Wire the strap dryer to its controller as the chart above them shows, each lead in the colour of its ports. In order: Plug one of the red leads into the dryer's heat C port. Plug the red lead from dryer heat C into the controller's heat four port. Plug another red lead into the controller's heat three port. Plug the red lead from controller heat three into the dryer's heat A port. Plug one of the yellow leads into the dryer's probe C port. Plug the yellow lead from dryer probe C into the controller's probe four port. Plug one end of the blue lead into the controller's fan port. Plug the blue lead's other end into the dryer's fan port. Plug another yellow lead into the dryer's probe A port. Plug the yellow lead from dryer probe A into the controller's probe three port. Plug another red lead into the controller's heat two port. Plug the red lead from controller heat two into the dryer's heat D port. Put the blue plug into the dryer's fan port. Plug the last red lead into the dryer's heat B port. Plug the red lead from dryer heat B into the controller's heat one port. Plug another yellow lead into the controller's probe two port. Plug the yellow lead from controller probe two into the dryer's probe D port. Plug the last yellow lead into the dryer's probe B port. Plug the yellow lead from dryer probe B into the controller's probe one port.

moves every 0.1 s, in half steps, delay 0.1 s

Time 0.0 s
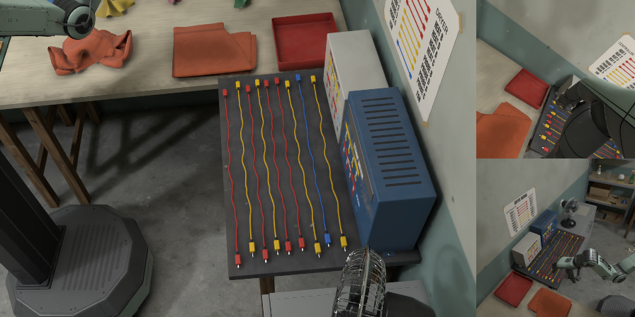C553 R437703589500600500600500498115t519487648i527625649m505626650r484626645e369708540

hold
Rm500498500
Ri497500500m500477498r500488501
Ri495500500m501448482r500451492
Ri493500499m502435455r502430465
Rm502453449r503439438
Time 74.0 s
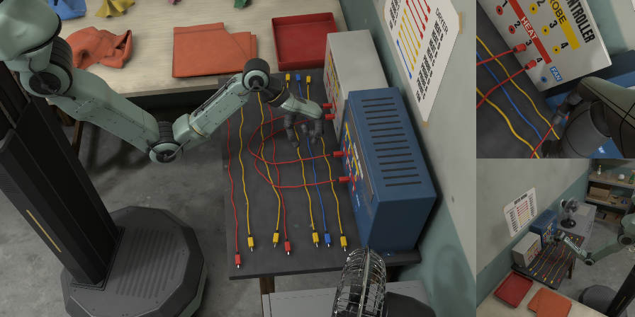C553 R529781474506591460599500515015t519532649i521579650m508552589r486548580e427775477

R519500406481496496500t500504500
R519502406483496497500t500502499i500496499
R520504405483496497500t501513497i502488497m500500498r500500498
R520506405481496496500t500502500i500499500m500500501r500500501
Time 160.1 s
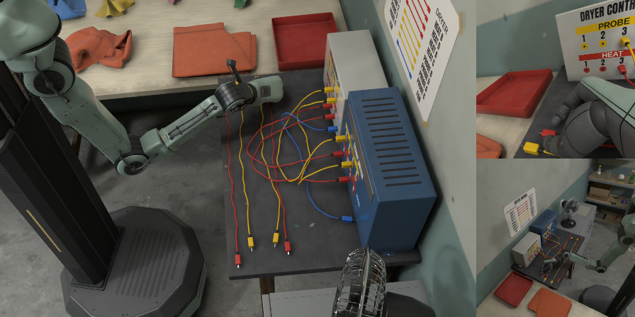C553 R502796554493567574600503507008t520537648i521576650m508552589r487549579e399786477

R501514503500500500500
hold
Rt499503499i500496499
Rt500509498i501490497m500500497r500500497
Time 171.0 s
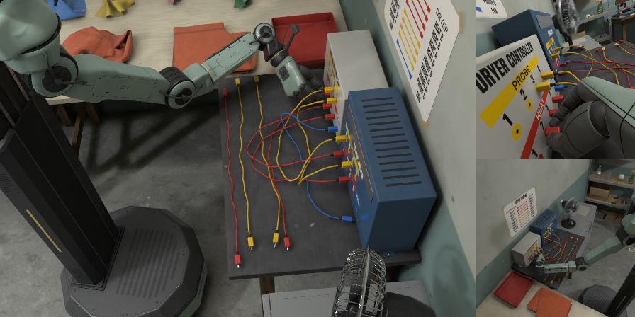C553 R546790533581559492489502401004t518540648i522573650m508553585r487549576e434757515

R489488496t503495501i498504501m500499504
R479478492t503496501i500501500
R473470483500496504500t501500500i500499500r500500501
R472466474500490512500t499502500m500501501
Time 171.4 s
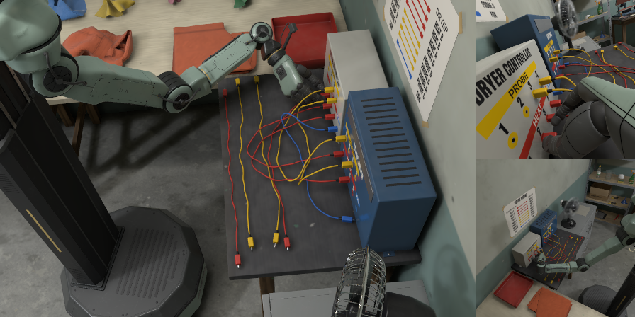C553 R542785531580560494491502400010t521535649i521576650m508552589r487549579e430762512

R475466464501482517500
R480470460501478522500
R481472454499476525500
R485472451497476524500
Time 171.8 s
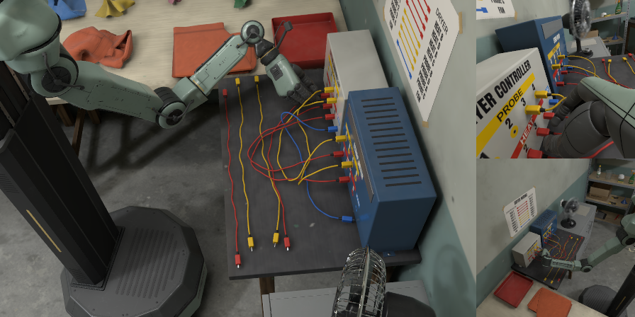C553 R537779523569572506507502400008t520537649i521575650m508552590r487549580e426769503

R485474447496476526500
R487476441494474525500
R487478436494474525500
R489478433493476524500i500503500
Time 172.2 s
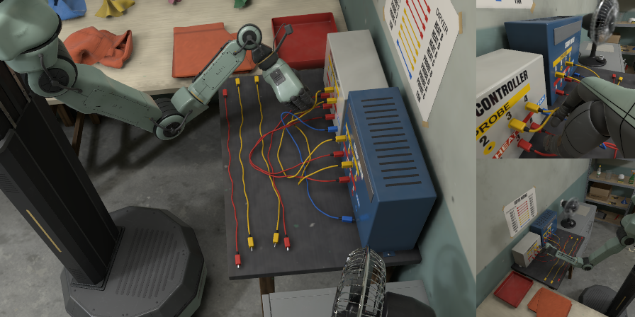C553 R533774511551584516526502403007t520537649i521573650m508552590r487549580e427771495

R490480431492476525500i499503500
R490482428489476526500
R491484422488476523500i498508502
R492486420488476523500i498510502
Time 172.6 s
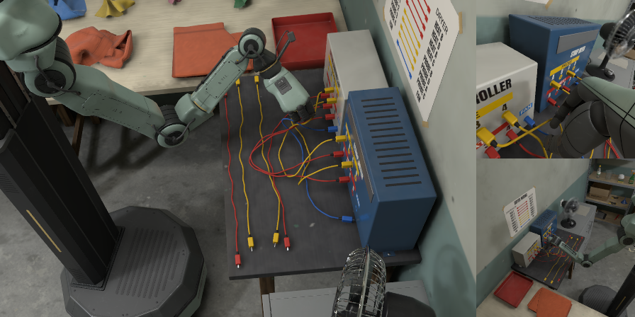C553 R530770495532593517544501410008t520537649i521575650m508553590r487549580e431771488

R493488423488476523500i500502501
R492490425487476522500i500499500
R493492423485474521500i500497500
R493494423483474520500
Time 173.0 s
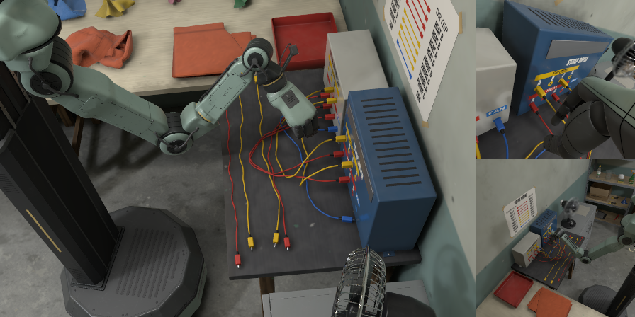C553 R527768478512599511560502420009t520537649i521577651m508553590r487549580e435769480

R493496423481474519500
R493498423481476519500
R492502425481476519500
R491504427480474518500
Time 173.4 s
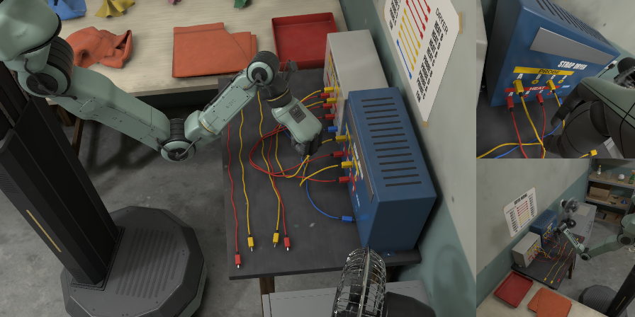C553 R525768462498600500573502432008t520537649i521575651m508553590r487549580e438768474

R491506427479474515500
R491508427477476514500
R488510430477476514500
R488512434477474512500
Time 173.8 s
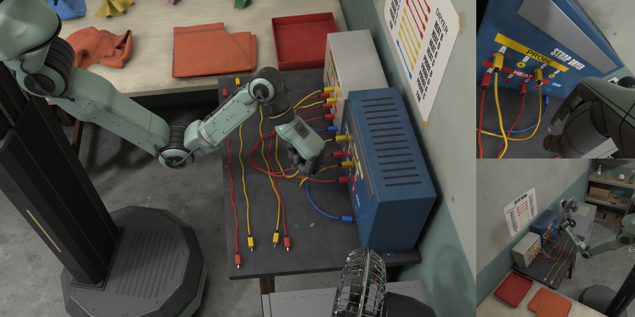C553 R522770443486597480586502449008t520537649i521575651m508553590r487549580e437769467

R489516437478474510500
R488518439476476509500
R487520443474476508500
R485522447474474508500
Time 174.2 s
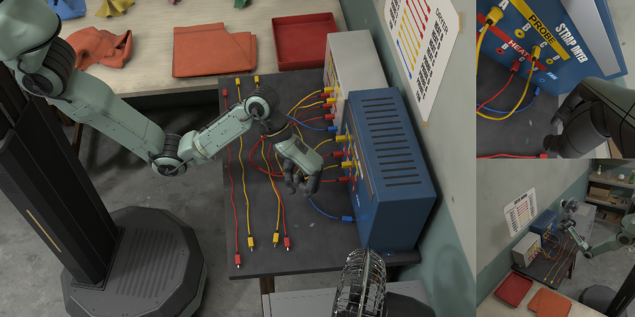C553 R520773428485590460594501467008t520537649i521575651m508553590r487549580e431773463

R485524451474474508500
R485526456475474506500
R484530460475476503500
R481532465473476502500
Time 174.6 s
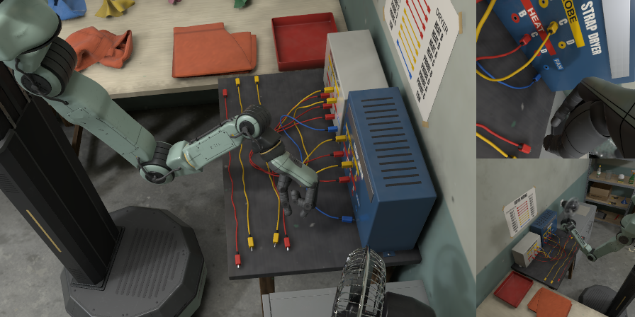C553 R517779417491580441599501486008t520537649i521575651m508553590r487549580e421778461

R482534473473474502500
R481536477474474501500
R482532484479478499500
R485528491484484500500
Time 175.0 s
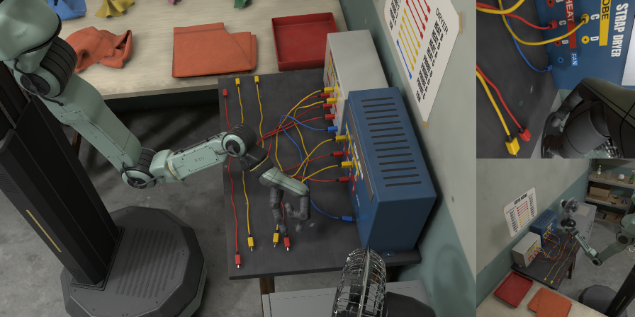C553 R513786411503568426600501505008t520537649i521575651m508553590r487549580e407784462

R488524493489492498500
R490522497
R494514499
R498504499
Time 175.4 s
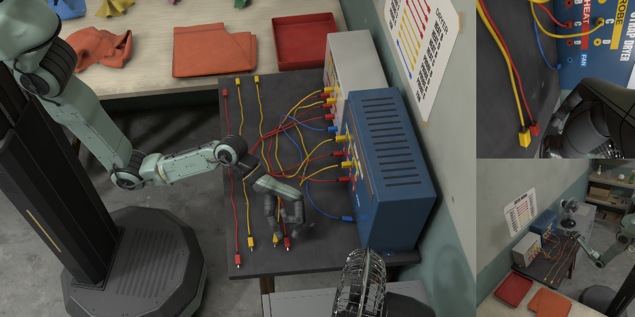C553 R511790410506564423600501508008t520537649i521575651m508553590r487549580e401786463

hold
hold
R502504489
R501510479
R502518473502500501500
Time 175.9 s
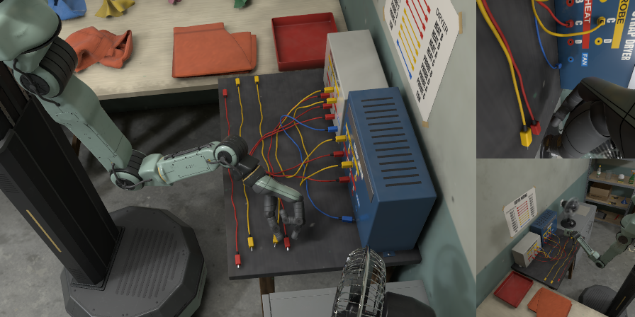C553 R511791409506564423600501508008t520537649i521575651m508553590r487549580e402786462

R502526473
R501526482500502500500
R500522496
R499514509
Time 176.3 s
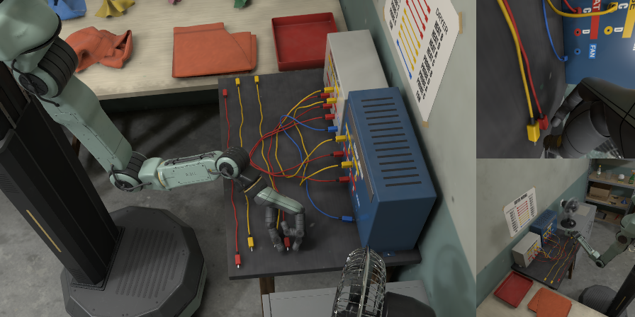C553 R512796404505565424600501507008t520537649i521575651m508553590r487549580e401786462

R499506518
R498502522
R498500522
R499500518
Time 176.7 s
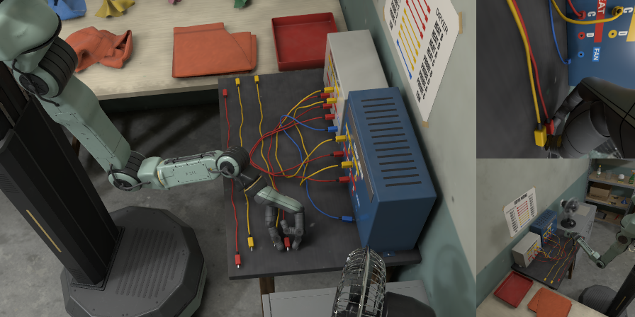C553 R511797408505564424600501507008t519537649i521575651m508553590r487549580e400786463

R500502512
R500504504
R500506500
R500506500
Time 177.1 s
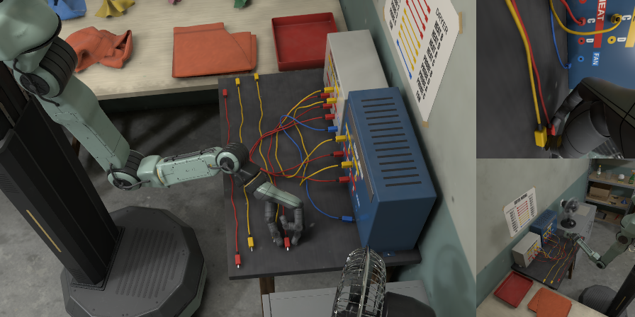C553 R511797410505564424600501507008t519537649i521575651m508553590r487549580e399786463

hold
Ri500500499
hold
Rt501502500i501497500
Rt501506500
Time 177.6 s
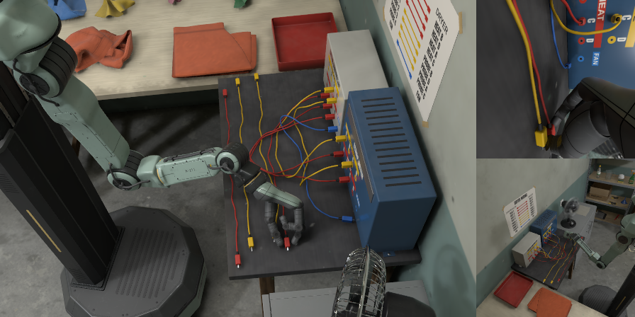C553 R511797410505564423600501507008t519537649i521575650m508553590r487549580e399786463

R500506500i500496500
Rt500505500i501494500
Rt500505500i501493500
Rt500505500i501493500
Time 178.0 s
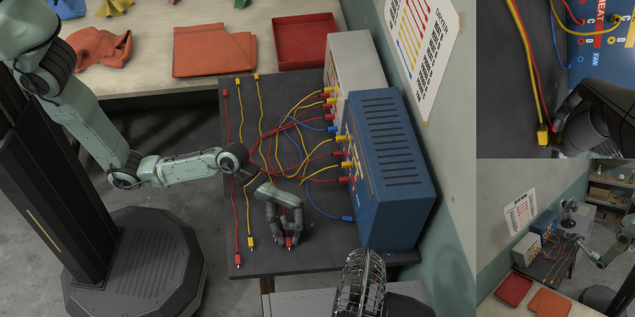C553 R512797410505564423600500507002t519542649i521573651m508553590r487549580e399786463

Rt501505499i501493498
Rt502511496i502487495m500500497r500500497
Rt503517493i504481492m500499496
Rt503517493i504480492r500500496
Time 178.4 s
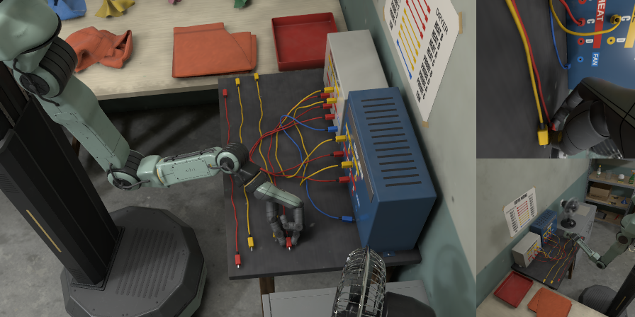C553 R512797410506564423600500507000t519544649i521572651m508553588r487549578e399786463

Rt502517494i503479493m500500496r500500497
Ri503479493m500500496r500500497
Rm500500496r500500497
Rm500500496r500500497
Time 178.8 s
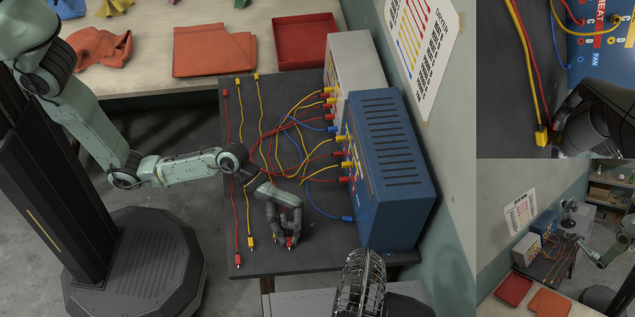C553 R512797410506564423600500507000t519545648i521572651m508552583r487549574e399786463

R498506499m500500496r500501497
R498496499501498503500
R497484501501496503500m500500497r500501497
R501472503502488501500t503515495i503482494m500501497r500501497
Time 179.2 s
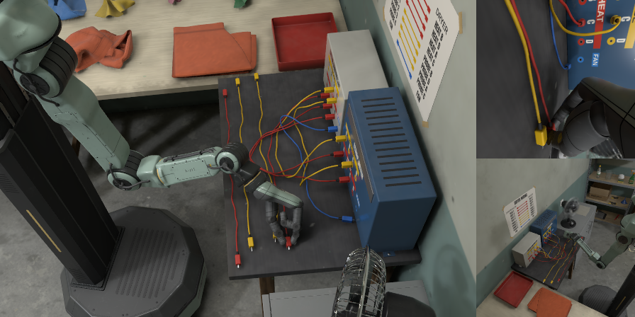C553 R511796410506564424600501509000t519544648i521571651m508552579r487550570e399786463

R501470505500476500500t502510497i502488496
R504470509500468500500t502509498i502489497m500501498r500501498
R505470510500466500500t502511497i502487496m500501499r500501499
R510474515500466500500t502513496i502485495
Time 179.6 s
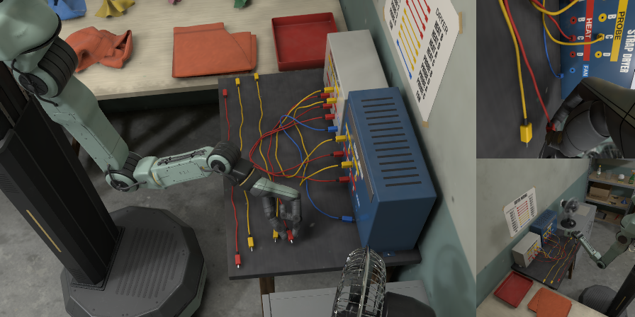C553 R513789412523564427595501531000t519543649i521571651m508554576r487551567e398787462

R512480519502464501500t502515495i502484494
R515482521502464501500t503517494i503482493
R517484522501464498500t503519494i503481493
R519488523501464498500
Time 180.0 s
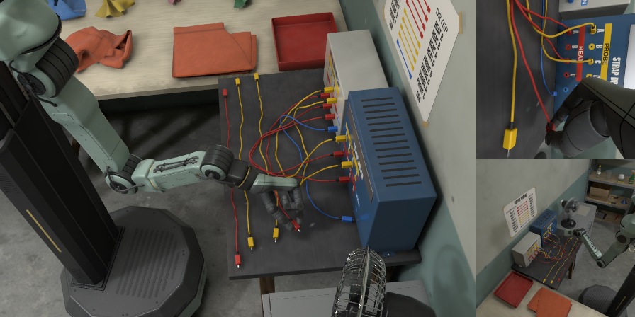C553 R516785417539564434585502553000t519544649i521571650m508554576r487551567e399786460

R521492524501464498500
R524494526502464501500
R526496527502466501500
R528500526503466499500
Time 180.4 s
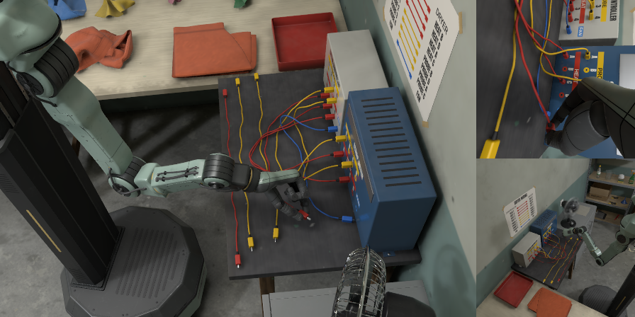C553 R523783424558564450565501576000t519544649i521571650m508554576r487551567e403785456

R528502526502464501500
R529502525500464500500
R529502525501464498500
R530504523502464501500
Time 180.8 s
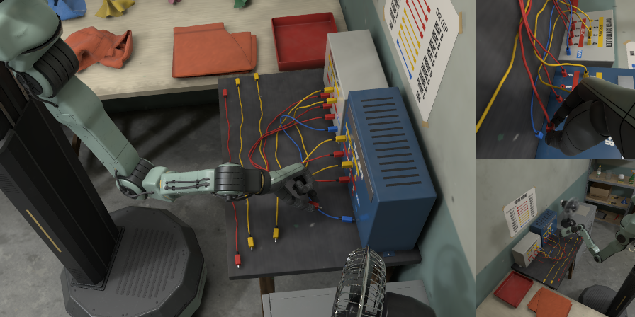C553 R530784431570564468542501591000t519544649i521571650m508554576r487551567e410782452

R533506522502464501500
R534508521502464501500
R534508518502464501500
R534508513500464500500
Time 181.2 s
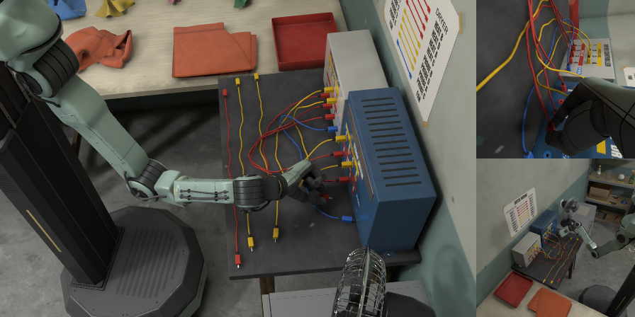C553 R538785436575565488515500599000t519544649i521571650m508554576r487551567e421776446

R534510513501466498500
R532510510503474499500
R528510508502482501500
R525508506499490502500
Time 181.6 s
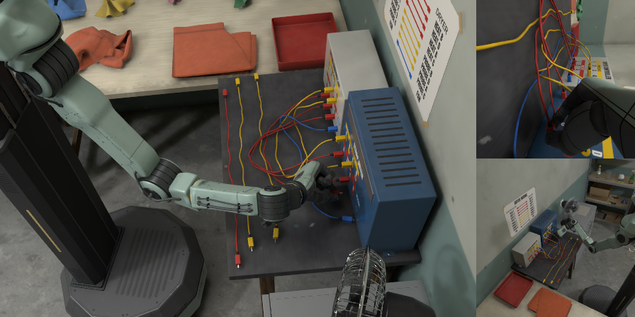C553 R545788439577564505494499600000t519544649i521571650m508554576r487551567e431769442

R520506505t501513496i502486496
R511504502t501509497i502490497
hold
hold
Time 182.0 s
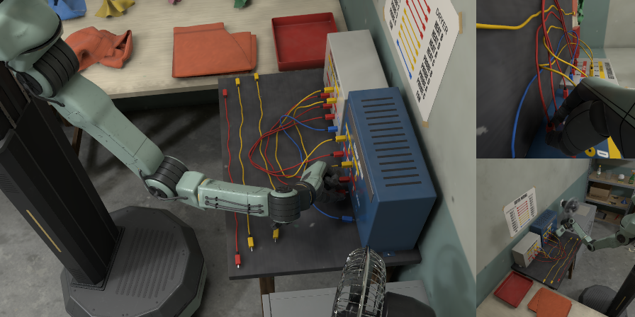C553 R547789440576565506493500600000t519543649i522571651m508554576r487551567e433767441

R500500500
R502500501t502511497i502488496
R509502501500504500500t502514496i502485495
R515504502501508498500t502515496
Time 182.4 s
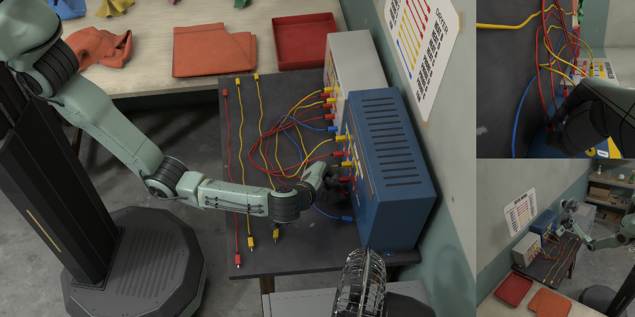C553 R548789440576565505494500600000t519543649i522571651m508554576r487551567e434767442

R515502502i502485495
R511500502
R506500501
R506502501499500497500t502518494i502482494
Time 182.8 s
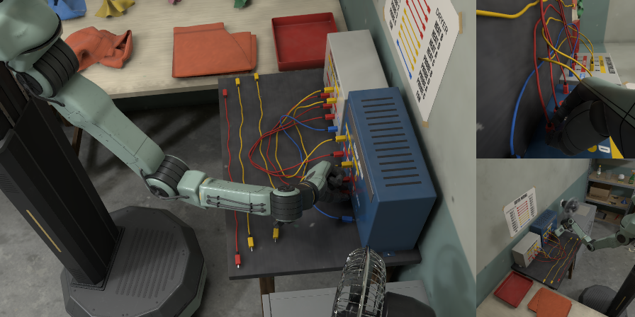C553 R550789440577564503496499600000t519543649i522571651m508554576r487551567e434767442

R508502502t502520492i503479492
R508502502t503523491i504476491
Rt503526490i505473489
Rt503528489i505471488
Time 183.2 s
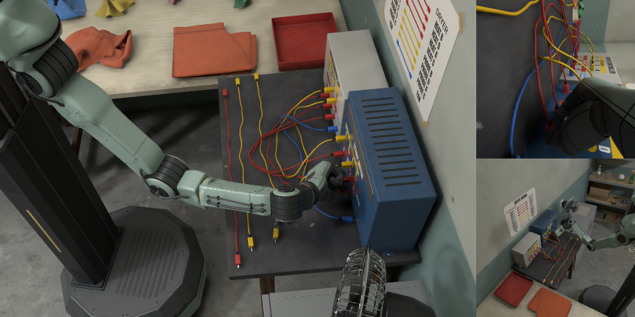C553 R551789440577563503496500600000t519544648i522571651m508554576r487551567e434767442

Rt504529488i505470487
hold
hold
R509502501499500497500
R513502501500500496500
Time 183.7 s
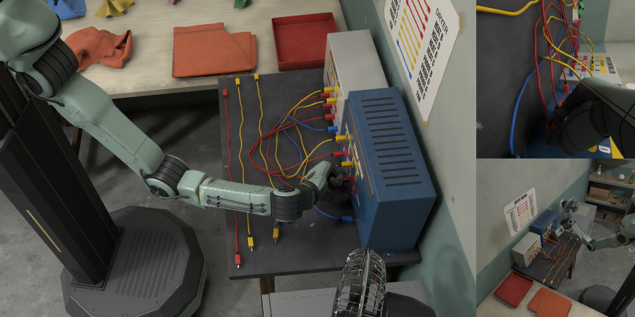C553 R551789440578563503496500600000t519544648i521570651m508554576r487551567e434767442

R513502501
R514502499
hold
hold
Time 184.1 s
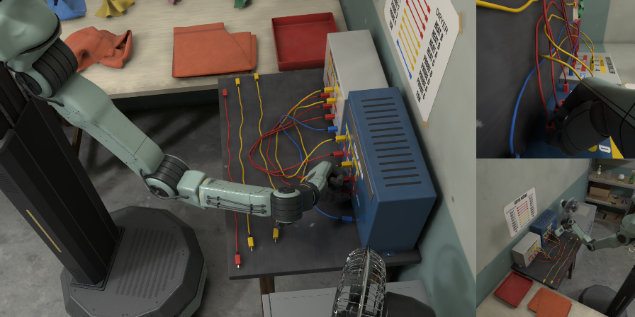C553 R552789440578562504496499600000t520544648i521571651m508554576r487551567e435767442

R516500500
R521500501
R521502501
R516502500
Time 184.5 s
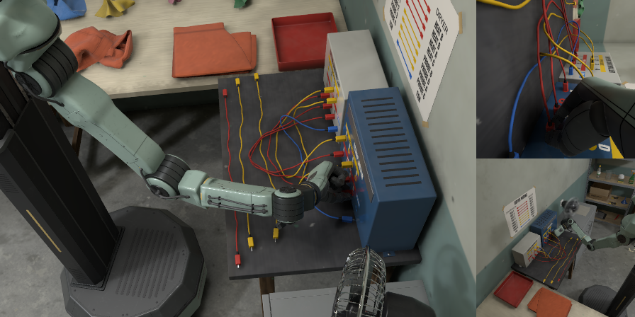C553 R553789440578562504496499600000t520544648i521570651m508554576r487551567e436766442

hold
hold
R513502501t502526490i505473489m500500501r500500501
R511502502t501513495i503485494m500500502r500498505
